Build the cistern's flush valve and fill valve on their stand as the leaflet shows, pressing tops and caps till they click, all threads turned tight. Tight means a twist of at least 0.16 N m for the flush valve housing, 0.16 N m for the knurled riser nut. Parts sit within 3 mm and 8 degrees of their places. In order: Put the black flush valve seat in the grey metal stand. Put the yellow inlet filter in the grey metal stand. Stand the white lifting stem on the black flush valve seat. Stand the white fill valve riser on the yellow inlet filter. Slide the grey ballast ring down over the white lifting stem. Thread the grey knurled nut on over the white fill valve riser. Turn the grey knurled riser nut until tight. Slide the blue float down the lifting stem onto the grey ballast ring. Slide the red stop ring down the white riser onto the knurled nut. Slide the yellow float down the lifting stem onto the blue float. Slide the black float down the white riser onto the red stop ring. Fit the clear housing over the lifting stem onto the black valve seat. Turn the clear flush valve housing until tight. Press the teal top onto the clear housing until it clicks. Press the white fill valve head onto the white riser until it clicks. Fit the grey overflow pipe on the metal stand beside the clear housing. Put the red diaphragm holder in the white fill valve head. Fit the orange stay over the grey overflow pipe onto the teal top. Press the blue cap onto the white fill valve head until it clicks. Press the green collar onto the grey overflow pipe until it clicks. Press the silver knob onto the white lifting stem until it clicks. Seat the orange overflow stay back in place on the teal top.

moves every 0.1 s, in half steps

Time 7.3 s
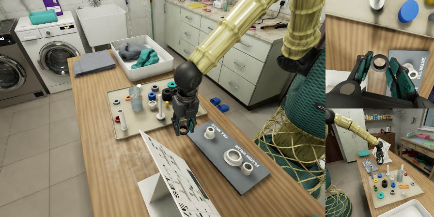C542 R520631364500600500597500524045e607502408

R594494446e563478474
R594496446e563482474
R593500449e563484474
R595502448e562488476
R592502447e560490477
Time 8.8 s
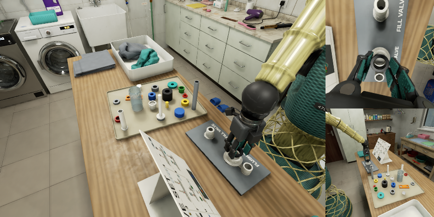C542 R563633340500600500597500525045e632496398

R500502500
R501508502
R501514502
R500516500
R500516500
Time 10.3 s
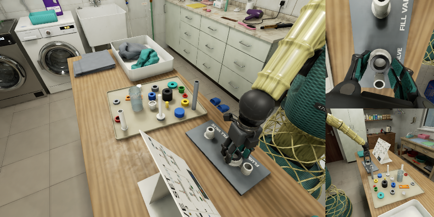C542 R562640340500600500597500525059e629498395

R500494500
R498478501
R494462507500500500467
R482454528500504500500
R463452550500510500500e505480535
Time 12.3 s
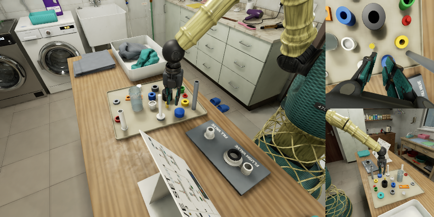C542 R508632411501600499598499478026e601498429

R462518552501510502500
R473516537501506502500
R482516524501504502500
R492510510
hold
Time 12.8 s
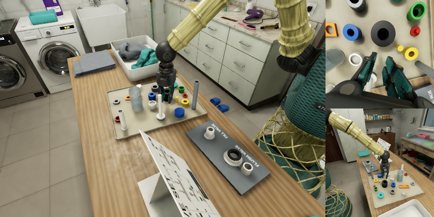C542 R503636419500600499596500473026e595501433

hold
hold
hold
R511490506502506499500
R524478515502512499500
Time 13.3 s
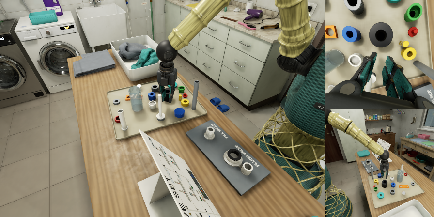C542 R503635419500600500596500472026e596500432

R541478527500518500500
R554488537500524500500e542474501
R552500538500526500500e537480494
R545508530500522500500e526486495
R531516521499514498500e512494497
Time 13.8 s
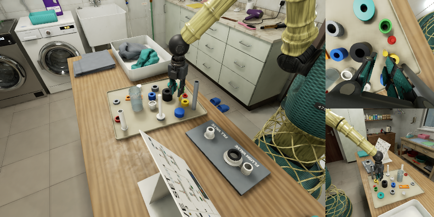C542 R517634429500600500587500451026e606494432

R519518513499510498500e501500497
R510512507e499502498
R503502501e499500498
Re499500498
hold
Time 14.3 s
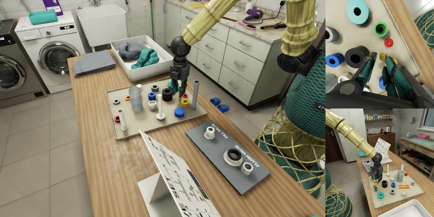C542 R519636430500600499586499449026e606494432

hold
hold
R511504504
R518510510
R513518509
R506524504
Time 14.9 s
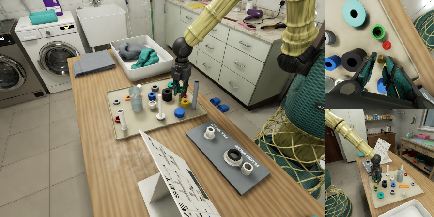C542 R521637431500600499586499449026e605494433

R500524500
R499516498
hold
R502502499
R502500499501500502474
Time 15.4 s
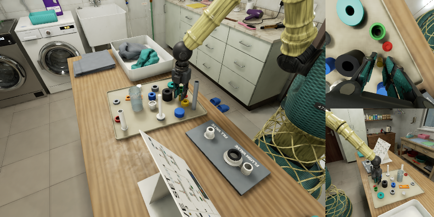C542 R521642431500600499586499449026e603496433

R500500500
hold
hold
hold
hold
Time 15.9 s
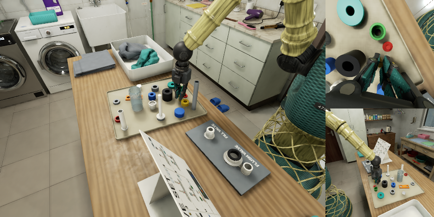C542 R521642432500600500586500449011e603496433

R502480499
R502458499
R501434497
R502420495502502499500
R506412489501508497500
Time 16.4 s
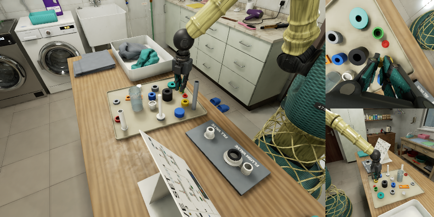C542 R521629431500600500586500448011e612491433

R508408479499514498500e560478477
R513408466500524500500
R517418451500534500500
R522436433500544500500
R525454420499552498500
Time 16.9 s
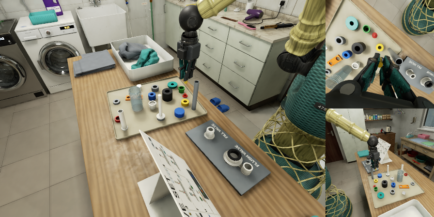C542 R526605418500600500564500423011e630487420

R528476412499556498500
R532494411499558498500
R532510411498560501500e536520433
R530522412498560501500e522510470
R529532414497560499500e508504490
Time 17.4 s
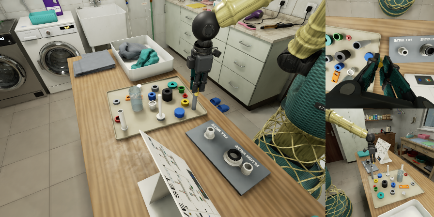C542 R533605396500600500519500402011e641492400

R528540417497558499500e499504494
R529550419498556501500e491504495
R527556424498552501500e483504497
R521552440497540499500e474504505
R514548458497528499500e469502514
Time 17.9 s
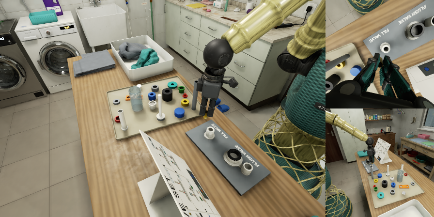C542 R541619374500600500467500406011e638494398

R508540474498518501500e468500517
R505530487500510500500e477502508
R504516494
hold
hold
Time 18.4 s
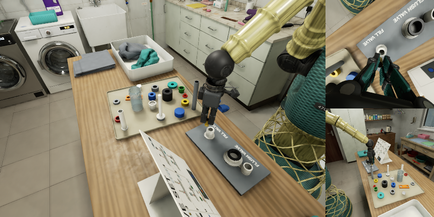C542 R542625371500600500461500408011e634494399

hold
R515504493
R527508488499500498500
R524508489
R513510494
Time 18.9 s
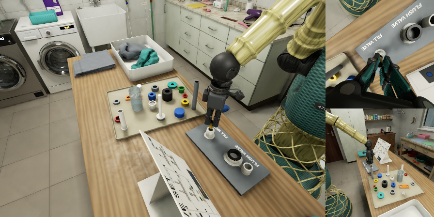C542 R546626369501600500461500408011e636494398

R504514498
R500516500
R500520500
R500526500
R500526500
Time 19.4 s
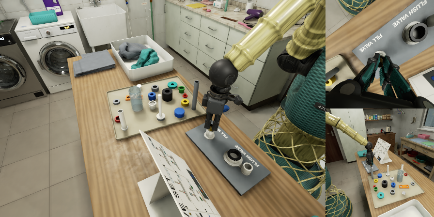C542 R546632369501600500461500408011e633496397

R502520499
R502514499
R500510500
hold
hold
R502502499500500500513
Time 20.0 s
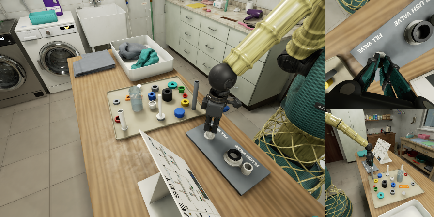C542 R546635369501600500461500408011e631497396

hold
hold
R501502502
R501500502
R497484503
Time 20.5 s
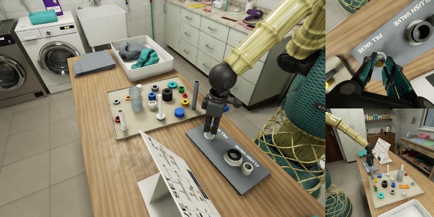C542 R546635369501600500461500408025e631497396

R492466506
R471454518
R448452530
R432456540
R426458545
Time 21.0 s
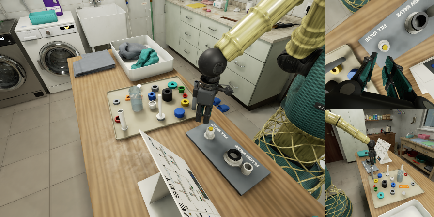C542 R538625374501600499461500408025e629494402

R424458546
R422460546501500502500
R420462547
R420464547
R420468545
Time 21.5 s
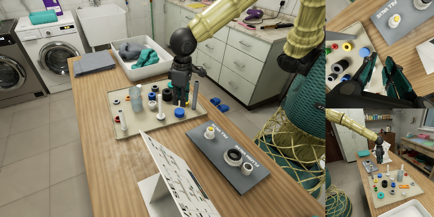C542 R514613388501600499461500408025e616496411

R422472546
R432480540
R446486531
R462496522
R474504516
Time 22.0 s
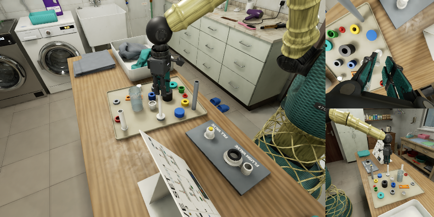C542 R497608398501600499461500408025e604500417

R486506508
hold
hold
R502496499501500502500
R502500499
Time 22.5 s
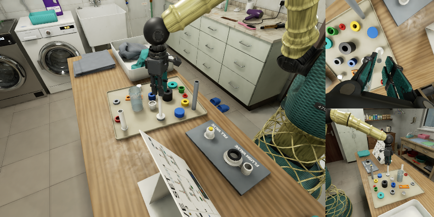C542 R495609399500600500461500408025e603500418

R502512499
R501522502
R501526502
R500526500
R502524499
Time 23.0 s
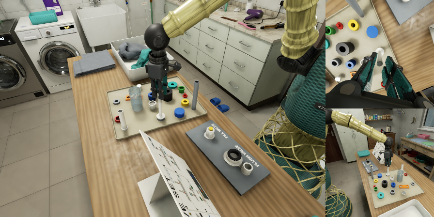C542 R495614399500600500461500408025e601502417

R502524499
R500518500
R500512500
hold
R502502499
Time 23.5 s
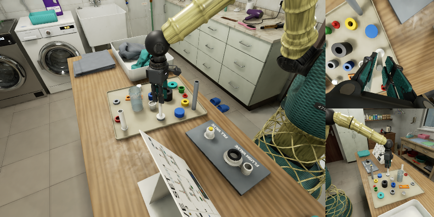C542 R495619399500600500461500408025e599503416

R500500500500500500475
hold
hold
hold
hold
hold
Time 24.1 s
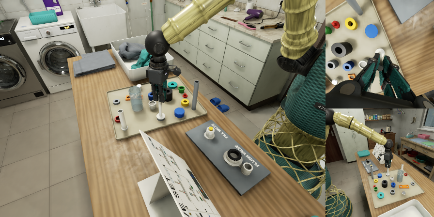C542 R495619399500600500461500408011e599503416

R502478499
R505456498
R521446484
R541450464
R560462444
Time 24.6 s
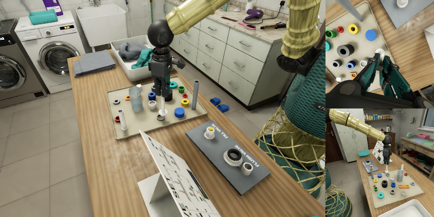C542 R499609396500600500461500408011e606499416

R575476433e570480460
R582484430
R582488430
R582488430
R581490428
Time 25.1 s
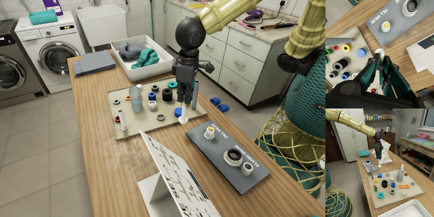C542 R521604377500600500461500408011e626494405

R581492428
R581494428
R580494429e546486503
R581496428e526478532
R580498430e520480535
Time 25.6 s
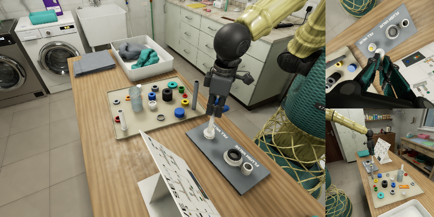C542 R544602357500600501461500408011e641491403

R579500431e520486524
R569504438e507490521
R555506451e501492517
R538510467e490494518
R525512478e482496519
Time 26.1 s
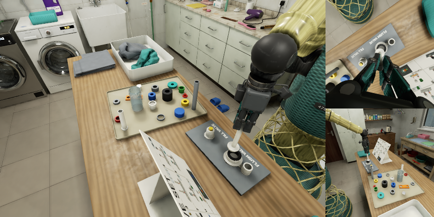C542 R561604342500600501461500408011e644488407

R512508488e484498514
hold
hold
R500508500
R500518500
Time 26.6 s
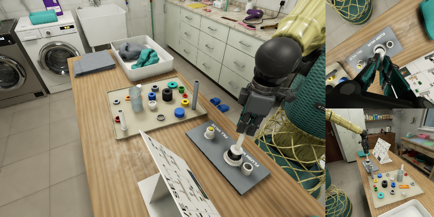C542 R563605340500600500461500408011e642488408

R500520500
R501514502
R501514502
R500516500498502501500
R500514500
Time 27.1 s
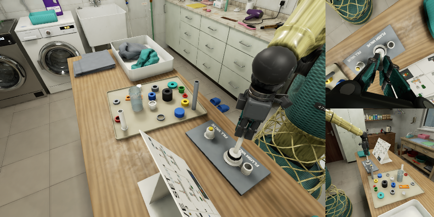C542 R562610341500600500460500408011e640489407

R500510500500500500500
hold
R500502500
hold
hold
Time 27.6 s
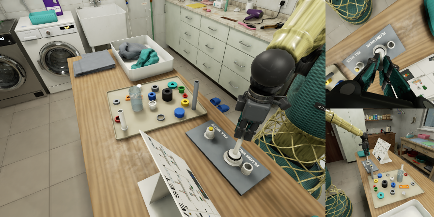C542 R562611341500600500460500408011e640489407

R500502500500500500513
hold
hold
hold
R503488501
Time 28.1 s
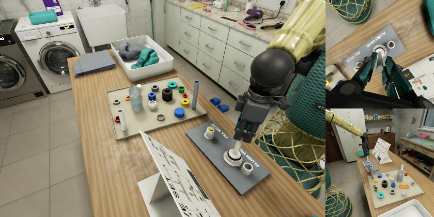C542 R562612341500600500460500408024e639490407

R500470500
R496448502
R487430506
R462438517500500500509
R428466530
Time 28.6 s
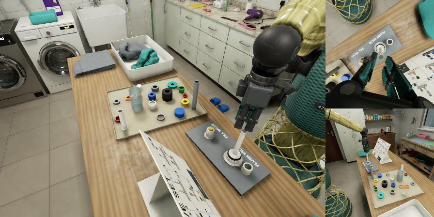C542 R560599342500600499460499408024e641487412

R406492536
R399504539
R402506540
R404508539
R402512540
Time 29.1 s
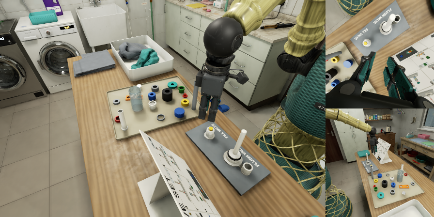C542 R532598353501600499460500408033e622491415

R402514540
R404514539
R404516539e428532515
R405518537e428534515
R404518539e431538512
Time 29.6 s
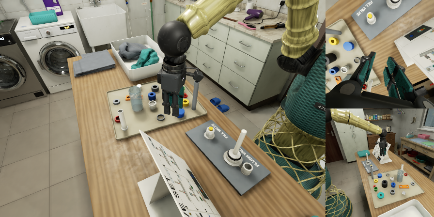C542 R504602364501600499460500408033e602500419

R404518539e432542511
R405520539e431546512
R405522539
R405522539
R405524537
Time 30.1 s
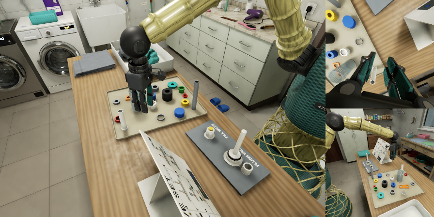C542 R478608375501600500460500408033e582514422

R406526536
R416526534
R429524528
R449520519
R466520513
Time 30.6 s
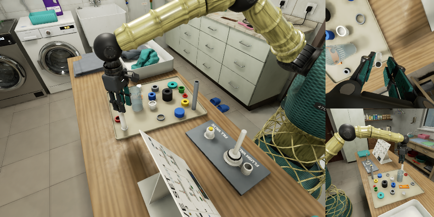C542 R456615384501600499460500408033e566530424

R481514506
hold
hold
hold
hold
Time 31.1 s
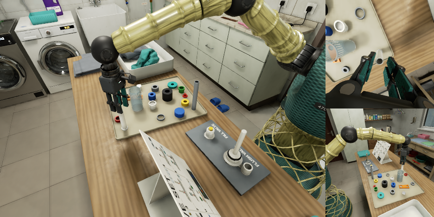C542 R454617385500600499460500408033e565533424

R498512501
R496522502
R498526501
R500526500
R502524499
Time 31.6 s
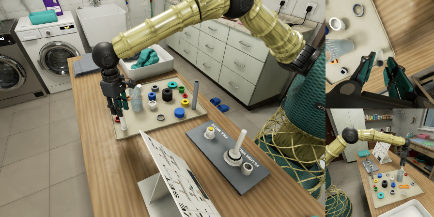C542 R453622385500600500460500408033e563535423

R502520499
R502516499
R502512499
hold
R500500500
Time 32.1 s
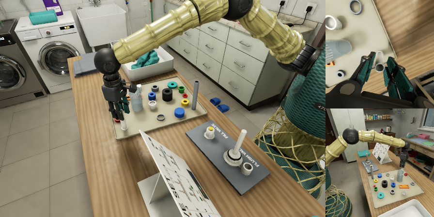C542 R453627385500600500460500408033e563536423

R500498500500500500467
hold
hold
hold
hold
